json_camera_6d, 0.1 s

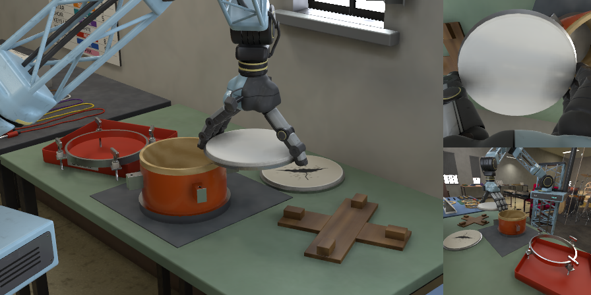R 67 9 1581, 2 92 39, -83 -20 52, 152, tips 0 -115 161, 30 111 165, 0 115 163, -30 111 164. Camera 1555, -3 -93 -37
{"arm": {"position": [0.067, 0.009, 1.581], "rotation": [-0.559, 0.329, -0.761, -0.829, -0.202, 0.522], "gripper": 0.152, "thumb": [0.000, -0.115, 0.161], "index": [0.030, 0.111, 0.165], "middle": [0.000, 0.115, 0.163], "ring": [-0.030, 0.111, 0.164]}}

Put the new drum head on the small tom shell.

{"arm": {"position": [0.036, 0.005, 1.594], "rotation": [-0.472, 0.343, -0.812, -0.882, -0.176, 0.438], "gripper": 0.152, "thumb": [0.000, -0.100, 0.170], "index": [0.030, 0.102, 0.169], "middle": [0.000, 0.107, 0.168], "ring": [-0.030, 0.103, 0.169]}}
